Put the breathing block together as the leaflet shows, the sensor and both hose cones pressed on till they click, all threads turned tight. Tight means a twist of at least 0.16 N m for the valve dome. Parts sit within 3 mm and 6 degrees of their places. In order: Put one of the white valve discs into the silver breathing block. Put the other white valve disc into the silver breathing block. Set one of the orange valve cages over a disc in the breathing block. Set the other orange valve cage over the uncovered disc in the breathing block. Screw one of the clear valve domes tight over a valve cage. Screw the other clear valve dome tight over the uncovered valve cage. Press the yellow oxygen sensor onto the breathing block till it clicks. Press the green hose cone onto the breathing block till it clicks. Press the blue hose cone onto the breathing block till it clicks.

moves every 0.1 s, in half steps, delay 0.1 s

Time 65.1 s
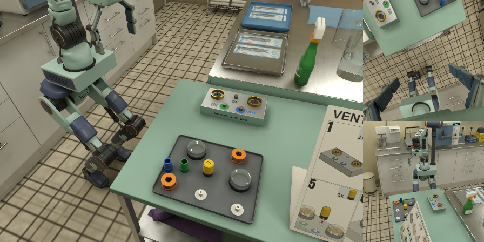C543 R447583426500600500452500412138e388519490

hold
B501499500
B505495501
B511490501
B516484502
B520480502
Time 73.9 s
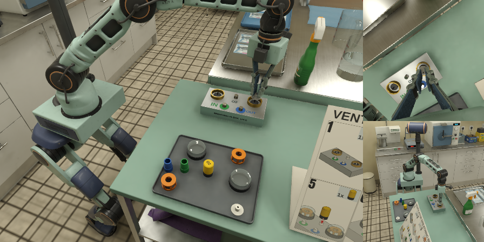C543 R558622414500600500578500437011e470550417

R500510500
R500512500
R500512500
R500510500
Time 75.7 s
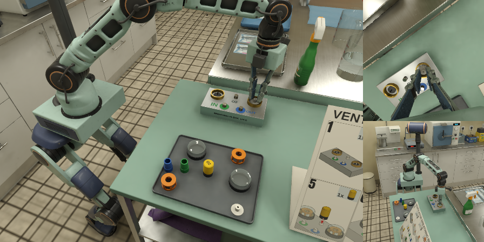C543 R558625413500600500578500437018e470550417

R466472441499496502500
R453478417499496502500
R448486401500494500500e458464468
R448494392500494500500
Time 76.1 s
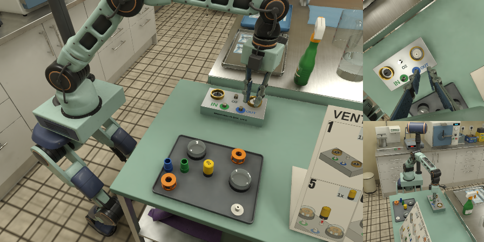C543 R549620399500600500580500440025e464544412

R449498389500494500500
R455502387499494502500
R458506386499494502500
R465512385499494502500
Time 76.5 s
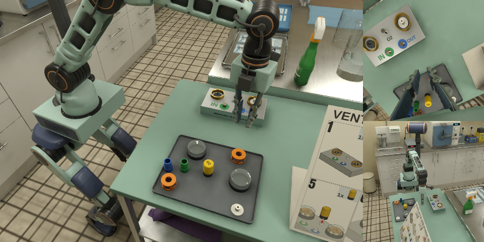C543 R539620375500600500583500444025e457539404

R468514382500494500500
R475516381500494500500
R479520383497494501500
R485526384497494501500
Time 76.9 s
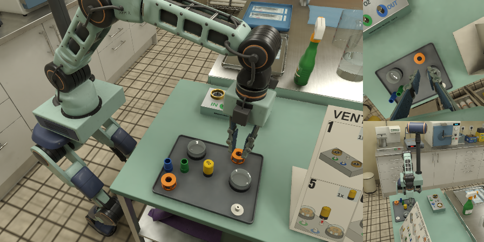C543 R532623349500600501585500448025e456543393

R490530388498494499500
R493532401498496499500
R495528424498496499500
R498524450
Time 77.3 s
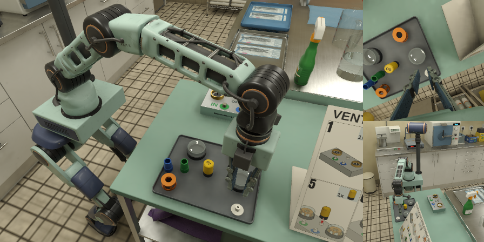C543 R530629327500600500587500451025e459554380

R498520472
R501512489
hold
hold
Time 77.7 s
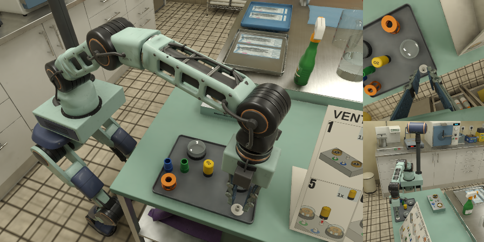C543 R529633321500600500588500452025e460560376

hold
hold
hold
R500510500
R501520498
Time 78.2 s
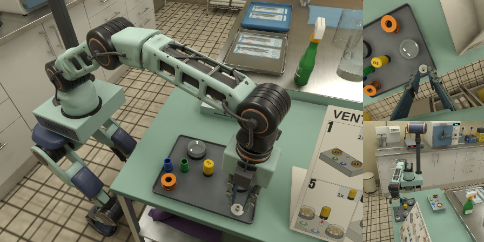C543 R529633321500600500587500452025e460560376

R501524498
R500520500502498501500
R500510500
R500504500500500500500
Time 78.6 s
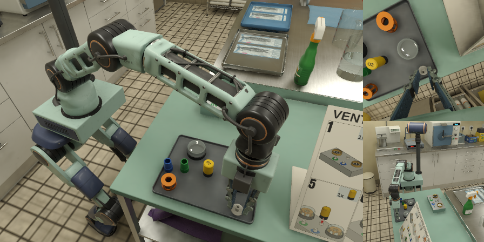C543 R529637321500600500588500452025e461561375

hold
R500498500500500500485
hold
hold
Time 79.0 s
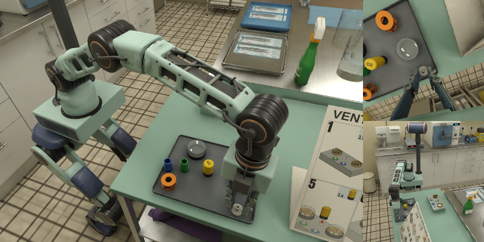C543 R529637321500600500588500452024e461561375

hold
hold
hold
R500486500
R501470503500502500500
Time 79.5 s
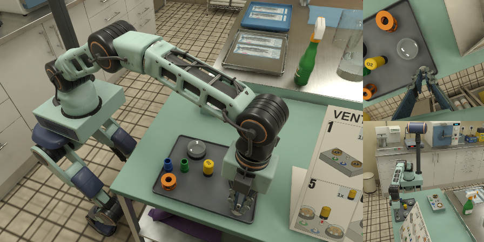C543 R529637321500600500588500452011e461561375

R500448513498504499500
R499436529500504500500
R497432561500506500500
R498446590500508500500
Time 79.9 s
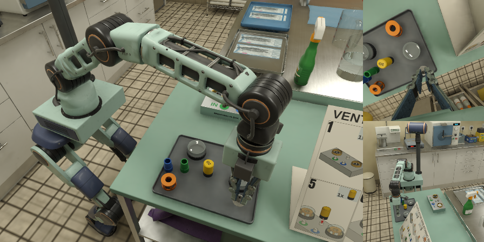C543 R529627324500600500587500450011e460557377

R497458612500508500500
R494474617502508501500
R496486618502508501500
R498490619502508501500
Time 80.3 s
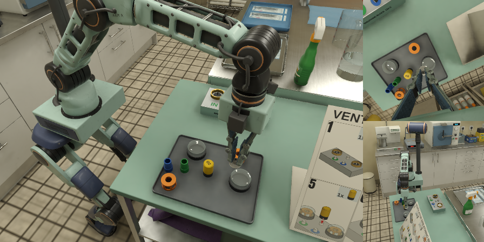C543 R529618346500600500584499445011e453542391

R497494621502508501500
R496498618500508500500
R497502621500508500500
R495502620502508501500
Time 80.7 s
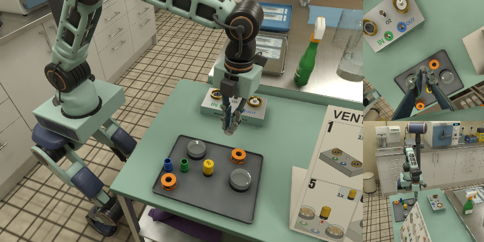C543 R528617373500600499580499440011e447533404

R495504620502508501500
R497506621502508501500
R497510621502508501500
R497512616502506501500
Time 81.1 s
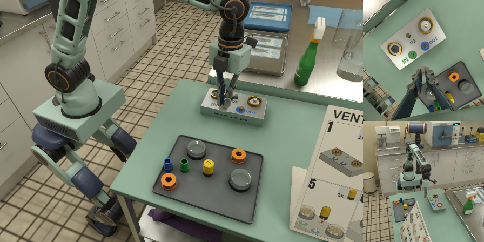C543 R527618399500600499576499435011e443528413

R496510600502506501500
R496510581502506501500
R498508555
R499508533
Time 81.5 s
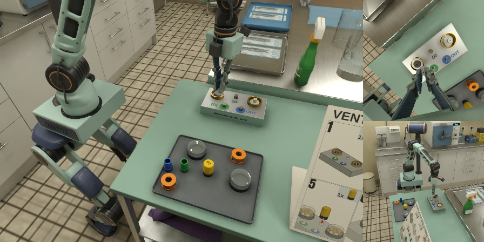C543 R527620421500600499573500431011e443527420

R500504513
R500502504
hold
hold
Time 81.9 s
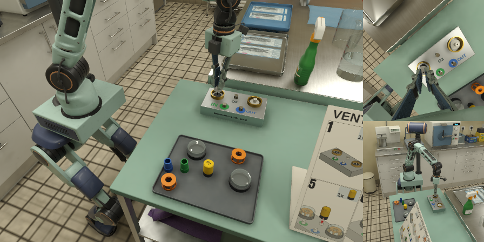C543 R527621425500600500573500431011e443528421

R500502500
R500506500501502498500
R500508500
R498510499500500500500
R500512500e503502508
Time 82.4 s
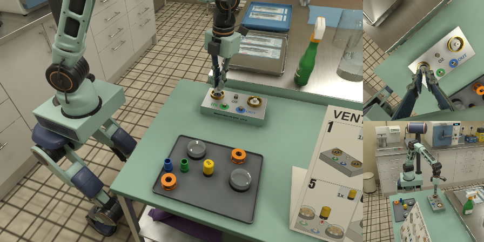C543 R527622425500600500572500431011e443527421

R500512500
R500512500
R499512497
R500510500
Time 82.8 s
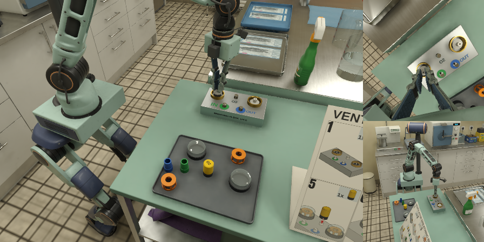C543 R527625425500600500572500431011e444528422

R500510500
R500510500
hold
hold
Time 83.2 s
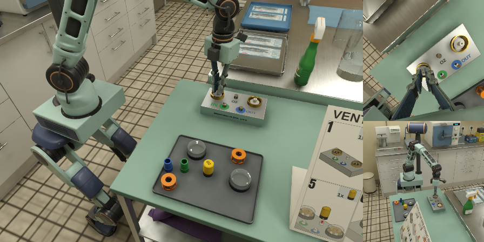C543 R527627425500600500572500431011e444528422

R500500500500500500507
hold
hold
hold
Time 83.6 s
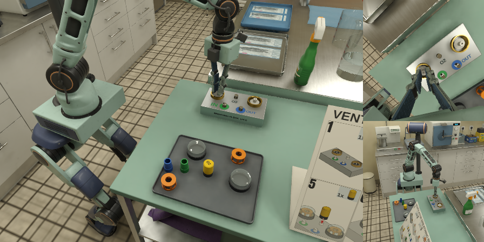C543 R527627425500600500572500431018e444528422

hold
hold
R499486497
R495474491500500500536
R486468469
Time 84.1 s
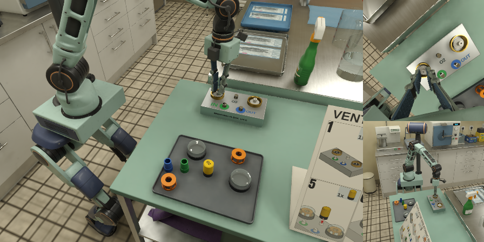C543 R526625425500600500572500431018e444528422

R474472443
R461478416
R452486401
R451492394
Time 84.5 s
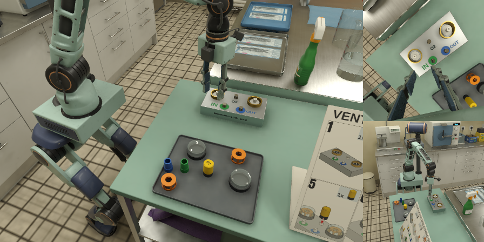C543 R520620411500600500572500431054e437525419

R452496392
R451500394
R450504396
R450506396497500501500
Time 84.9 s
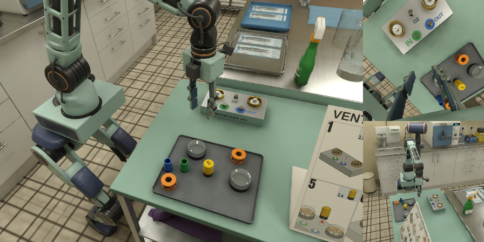C543 R509620388501600501572500431054e430523414

R450508396
R451512394
R451516394
R450518396
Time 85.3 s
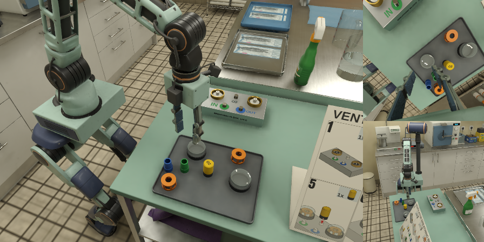C543 R498622365501600500572500431054e428522410

R451520399
R460522414
R470524434
R481522457
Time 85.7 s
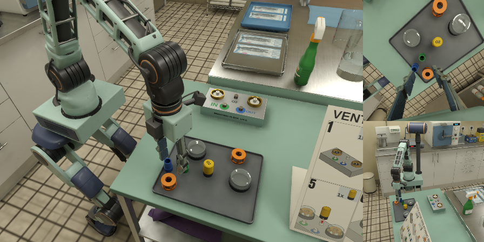C543 R488626345500600501572500431054e429524402

R489518477
R495510491
hold
R500500500
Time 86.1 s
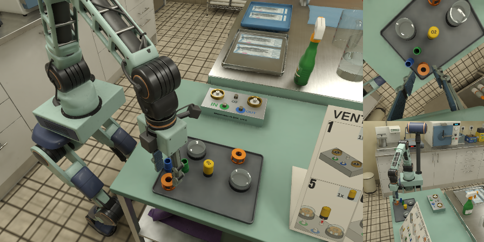C543 R486630340500600500572500431054e430526399

hold
R500502500
R500514500499500502500
R500528500
R500532500
R500526500
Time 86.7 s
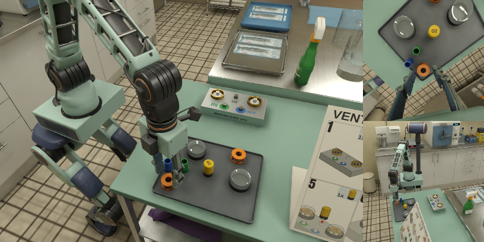C543 R486633340500600500572500431054e431526398

R499514502
hold
hold
R500498500500500500482
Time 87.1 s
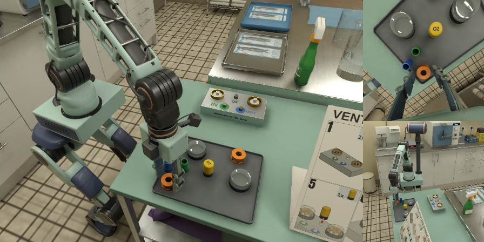C543 R486636340500600500572500431054e432527397

hold
hold
hold
hold
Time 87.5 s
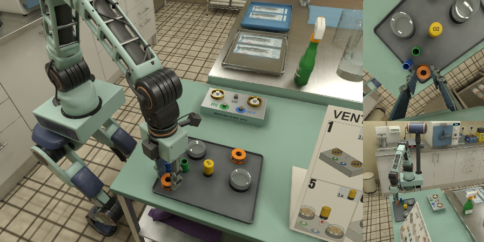C543 R486636340500600500572500431040e432527397

hold
R500486500500502500500
R502470501
R503446504500504500500
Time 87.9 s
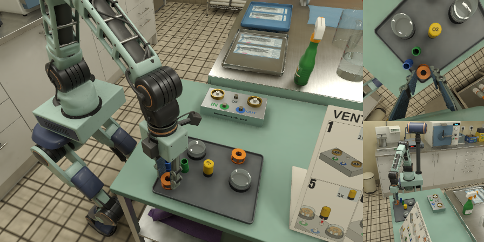C543 R486634340500600500572500430039e432527398

R505430509500508500500
R513414528500512500500
R524410552502512501500
R536426577502512501500
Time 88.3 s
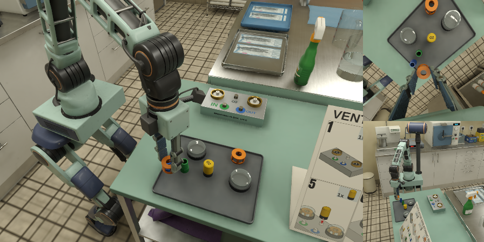C543 R488618345500600499567499426039e428524402

R546448593500514500500
R549470601500514500500
R550484607502512501500
R551496609503512499500
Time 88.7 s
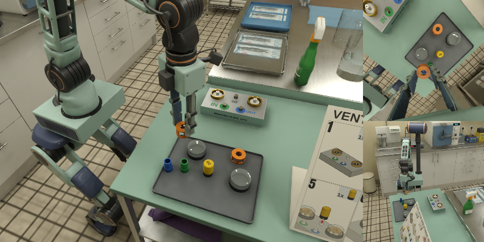C543 R498607365500600499559499419039e425522410

R552502608503514499500
R551508609503514499500
R550516607501512498500
R550522607501512498500
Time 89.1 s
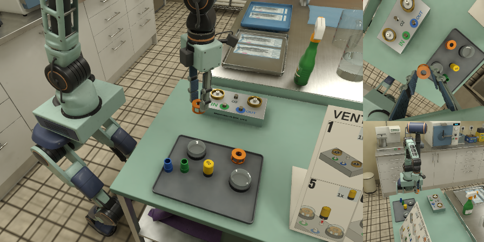C543 R509608388500600500551500414039e427522415

R550524604500514500500
R550528604502514501500
R549530601503512499500
R542530587501510498500
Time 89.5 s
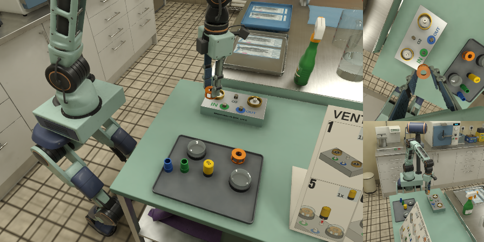C543 R520614411499600500542500409039e435524418

R533526569501508498500
R521520548501506498500
R513514528501504498500
R506506512
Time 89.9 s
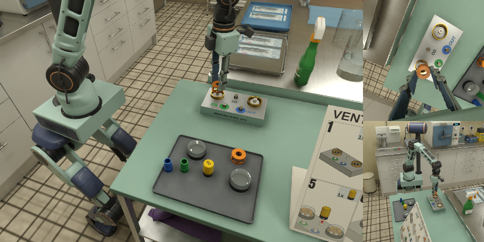C543 R526619424499600499537500407039e442527422

hold
hold
hold
R500502500
R500506500498502504500
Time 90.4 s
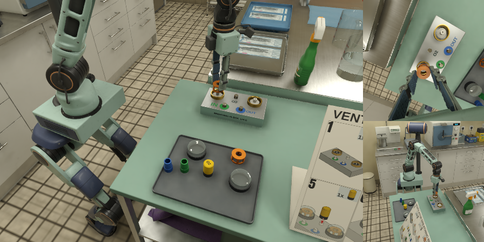C543 R527619425500600500536500407039e442527422

R500510500
R500512500
R500510500
R500510500
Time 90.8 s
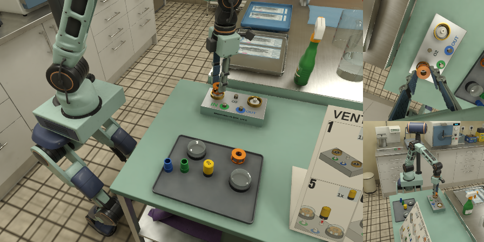C543 R527622425498600499536500407039e444528422

R500512500
R500512500
R500512500
R500510500
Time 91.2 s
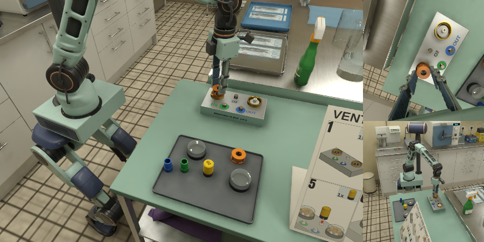C543 R527624425498600499536500407039e445528422

R500512500
R500510500e504500506
Re502500505
hold
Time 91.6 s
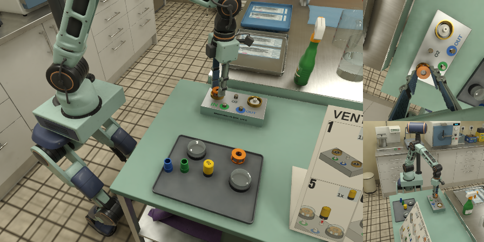C543 R527626425498600499536500407039e445529423

hold
R500500500500500500513
hold
hold
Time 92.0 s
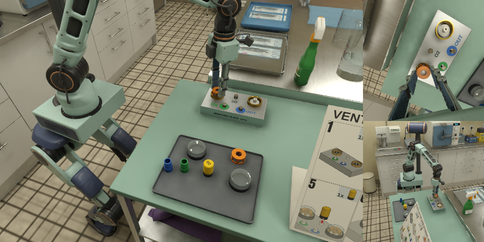C543 R527626425498600499536500407045e445529423

hold
hold
hold
R499486497
R500474491
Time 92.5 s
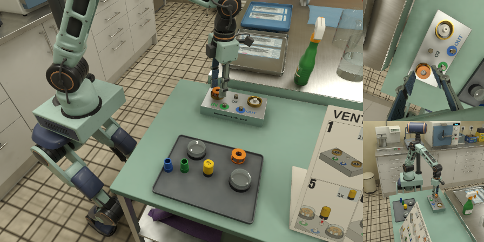C543 R527626425498600499536500407053e445529423

R506466470500504500500
R509468444502508501500
R514478416502510501500
R516490399501510498500
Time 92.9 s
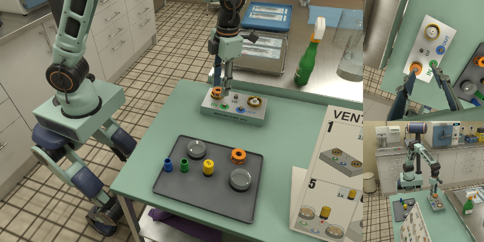C543 R528619416498600500532500405053e444528421

R517500392501512498500
R516508390498512499500
R517516391498512499500
R517522392498512499500
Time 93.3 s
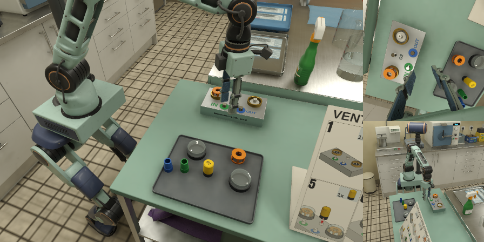C543 R531620393499600500524500403052e448531413

R516528394498512499500
R516532399499512497500
R514532411501510498500
R510528429500508500500
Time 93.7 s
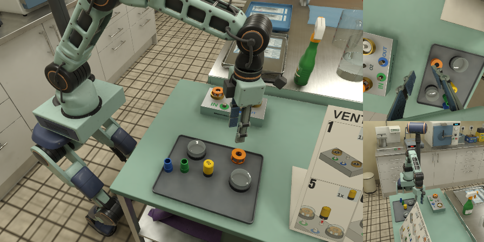C543 R535626370499600501515501401053e455538404

R507522454498506499500
R504514473
R502506487
hold
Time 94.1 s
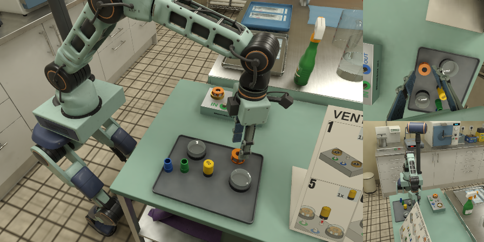C543 R536630361500600501511501401053e459543398

hold
R500500500
R500502500
R498514499
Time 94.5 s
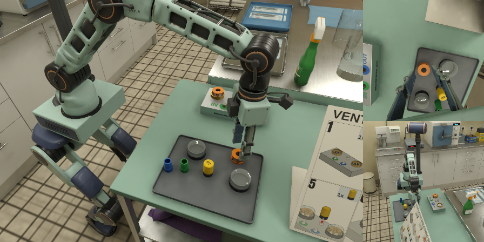C543 R536630361500600500511500401053e459543398

R499524497
R501528498
R500524500
R499514502
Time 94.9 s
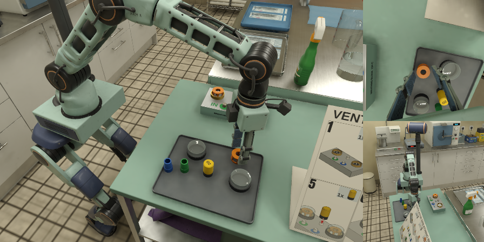C543 R536635361500600500511500401053e460544398

hold
hold
R500500500500500500484
hold
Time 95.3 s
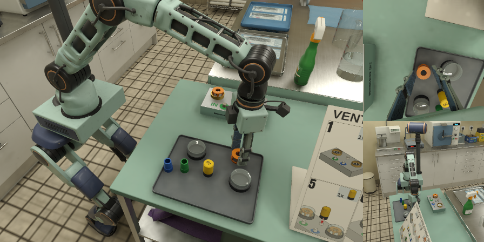C543 R536636361500600500511500401053e460544398

hold
hold
hold
hold
R502486501
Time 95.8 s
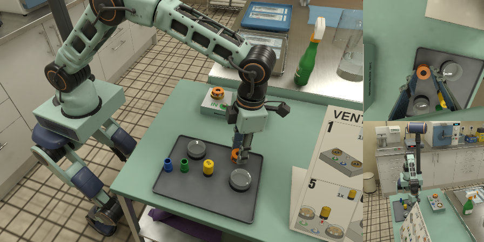C543 R536636361500600500511500401039e460544398

R504470506
R509456527
R519452552
R531452577
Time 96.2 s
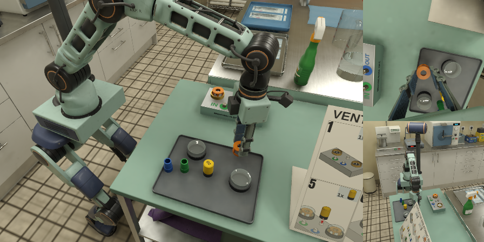C543 R537629365500600500511500401039e459543399

R540458597
R543466608
R544474610500502500500
R544486610
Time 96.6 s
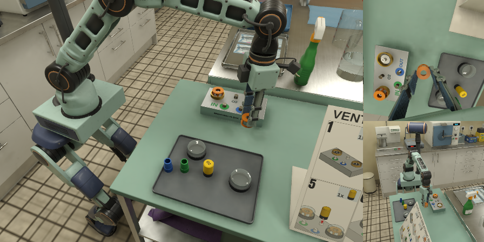C543 R546620386500600500511500401039e462543407

R543492608
R538498596
R530502577
R521506553
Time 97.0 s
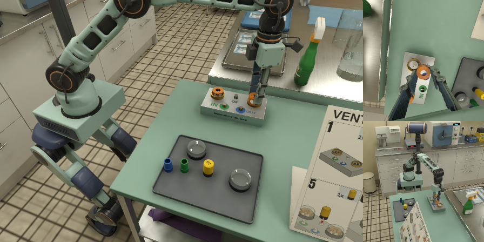C543 R555619407499600500510500401039e468547416

R515506534
R506504514
hold
R498500499501500498500
